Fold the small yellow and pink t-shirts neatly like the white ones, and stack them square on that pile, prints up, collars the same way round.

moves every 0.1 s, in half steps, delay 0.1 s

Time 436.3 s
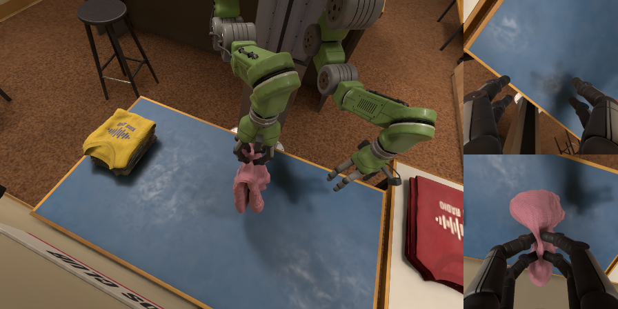C558 R526630330497600499599502487001t518491644i518507644m482509644r482491644e516595402 L607657328493600498407493465099t518558647i518442647m482442647r482558647e599623401

R448480512499472512500
R444482513498472512500
R444482515500472510500
R439482516499472512500e483496515
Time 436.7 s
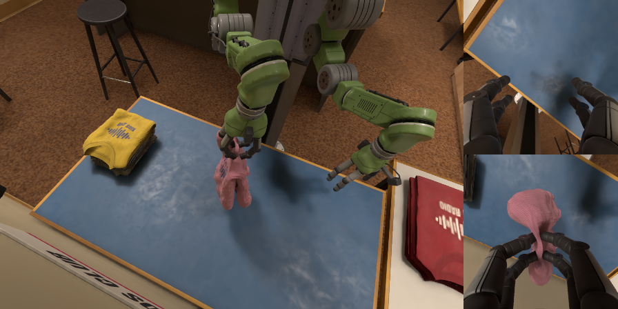C558 R516626331490599497599510507001t518491644i518507644m482509644r482491644e513591405 L607657328493600498407493465099t518558647i518442647m482442647r482558647e599623401

R439484516499472512500e483506515
R439486516499472512500e481512514
R439486516500472510500e481510514
R439488516500472510500e481512514
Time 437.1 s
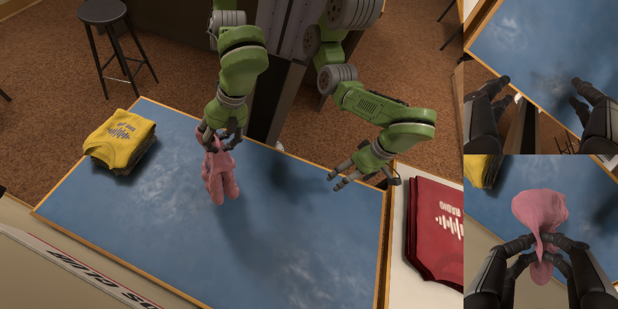C558 R503623334483598493594518528001t518491644i518507644m482509644r482491644e509592409 L607657328493600498407493465099t518558647i518442647m482442647r482558647e599623401

R442486514498474512500e483514515
R442488512496474511500e483518515 Le500500498
R444488513494474509500e481522514
R442488514494474507500e479524514 Le500500498
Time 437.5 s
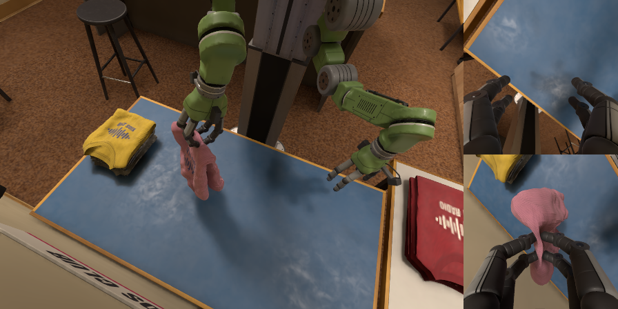C558 R490621336478597488585525545001t518491644i518507644m482509644r482491644e505595413 L607657328493600498407493465099t518558647i518442647m482442647r482558647e599623401

R442490514494474507500e477528512 Le500498498
R442490512494472507500e477528512
R442492512494474509500e476530509 Le500500498
R442492514494474507500e476528509
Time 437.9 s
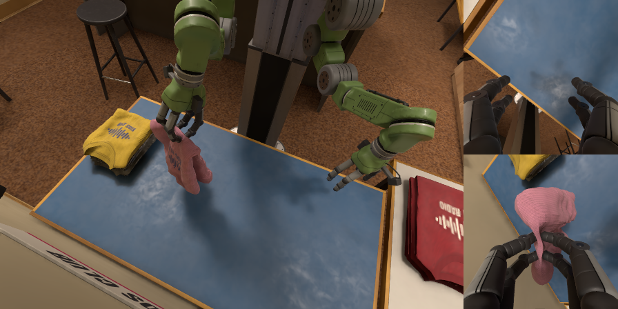C558 R478618338476595479574532560001t518491644i518507644m482509644r482491644e500601416 L607657328493600498407493465099t518558647i518442647m482442647r482558647e599623401

R440490514492474507500e473522513
R440492514492474507500
R438492514494474509500
R440492514494474509500e470522506 Le500498498
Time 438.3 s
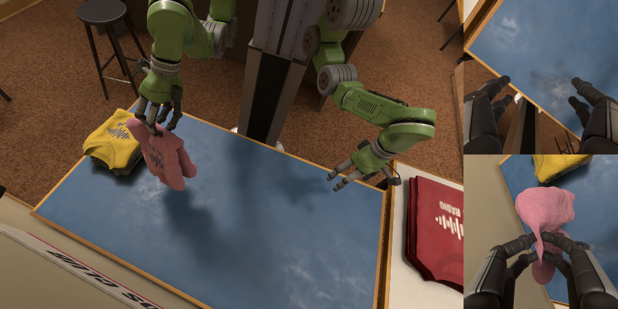C558 R465617340477592470559538571001t518491644i518507644m482509644r482491644e495606419 L607657328493600498407493465099t518558647i518442647m482442647r482558647e599623401

R450494512494480507500e473522502
R463496509495486503500
R480498506498492502500
hold
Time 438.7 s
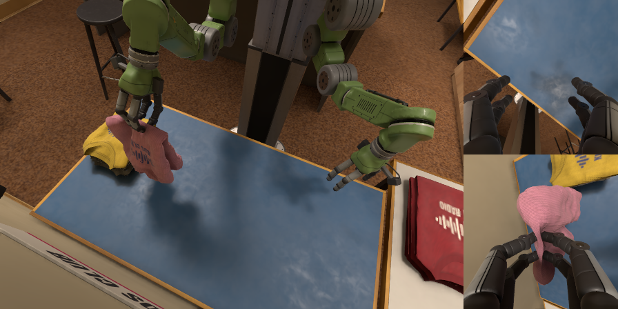C558 R455616342478590463546543577001t518491644i518507644m482509644r482491644e490609420 L606657328493600498407493465099t518558647i518442647m482442647r482558647e599623401

hold
hold
hold
hold
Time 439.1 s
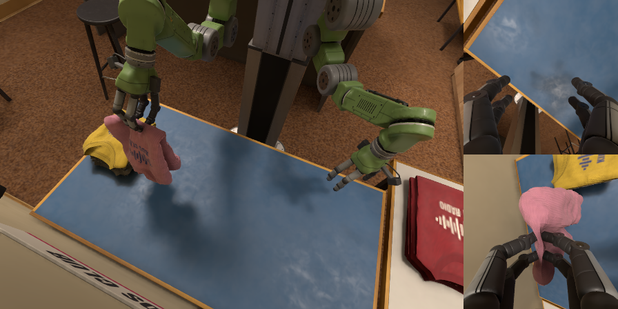C558 R454616342478590462545544578001t518491644i518507644m482509644r482491644e489610420 L606657328493600498407493465099t518558647i518442647m482442647r482558647e599623401

R502498502
hold
hold
hold
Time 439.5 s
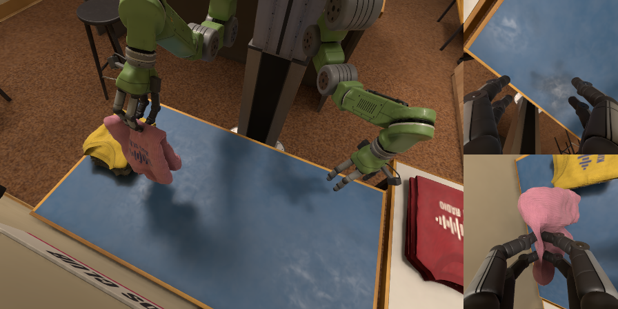C558 R454616342478590463545544578001t518491644i518507644m482509644r482491644e489609420 L606657328493600498407493465099t518558647i518442647m482442647r482558647e599623401

hold
hold
hold
hold
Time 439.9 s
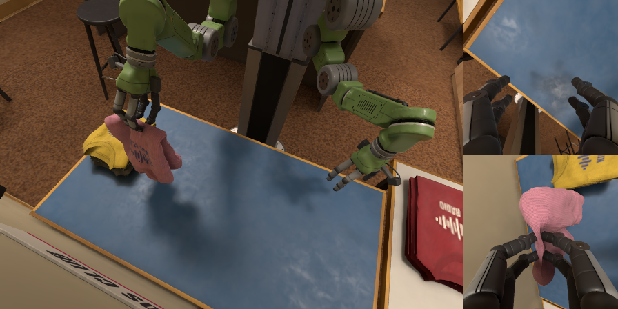C558 R454616342478590463545544578001t518491644i518507644m482509644r482491644e489609420 L606657328493600498407493465099t518558647i518442647m482442647r482558647e599623401

hold
hold
hold
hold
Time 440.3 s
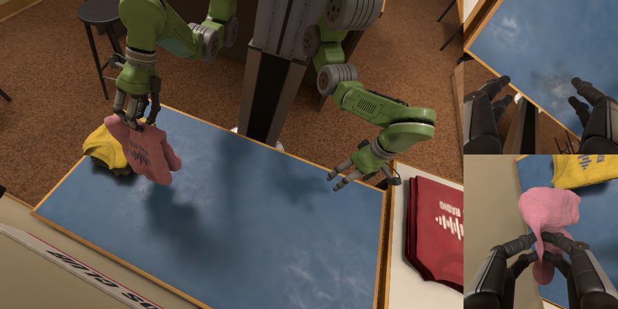C558 R454616342478590463545544578001t518491644i518507644m482509644r482491644e489609420 L606657328493600498407493465099t518558647i518442647m482442647r482558647e599623401

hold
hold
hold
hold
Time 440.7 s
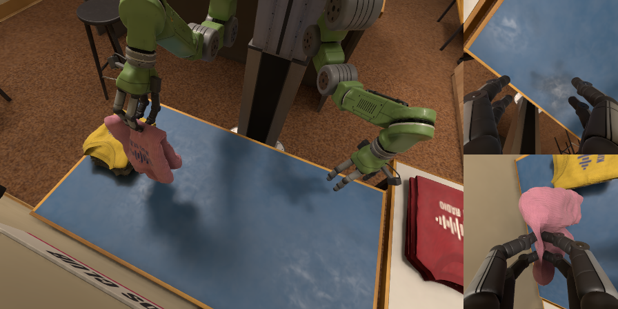C558 R454616342478590463545544578001t518491644i518507644m482509644r482491644e489609420 L606657328493600498407493465099t518558647i518442647m482442647r482558647e599623401

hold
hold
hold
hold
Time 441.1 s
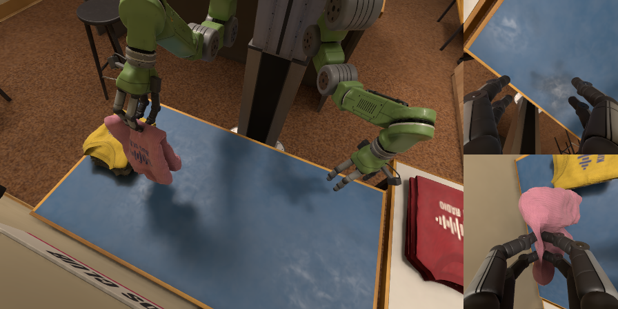C558 R454616342478590463545544578001t518491644i518507644m482509644r482491644e489609420 L606657328493600498407493465099t518558647i518442647m482442647r482558647e599623401

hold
R497498504
R485498503498498502500
R469500502
R449500501495498503500
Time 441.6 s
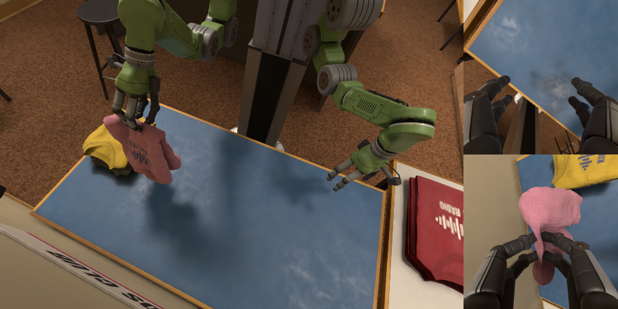C558 R453616342478590462545544578001t518491644i518507644m482509644r482491644e489610420 L607657328493600498407493465099t518558647i518442647m482442647r482558647e599623401

R435500499493498503500
R429498499491498504500
R431498500491498504500
R433498498493498505500
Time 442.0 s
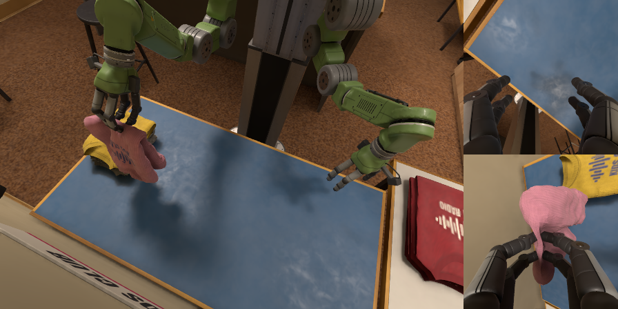C558 R440616341477588458543548577001t518491644i518507644m482509644r482491644e482611419 L606657328493600498407493465099t518558647i518442647m482442647r482558647e599623401

R435498499493498505500
R439500497493498505500i500470482
R441500498491498504500r500532481
R441498498491498504500t500522488
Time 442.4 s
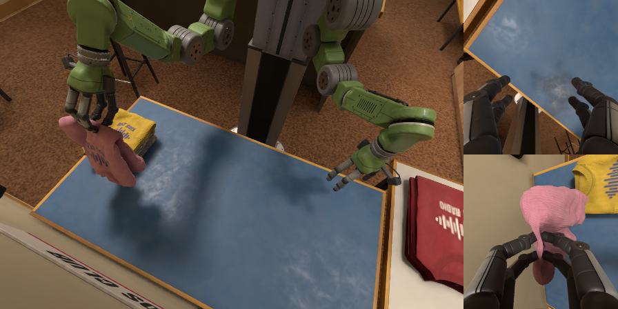C558 R426616340475585454540553575001t518491644i518507644m482509644r482490644e475612419 L606657328493600498407493465099t518558647i518442647m482442647r482558647e599623401

R444498496493498505500
R446500497493498505500i500470481r500532480
R446502495493498505500
R444506494493500505500
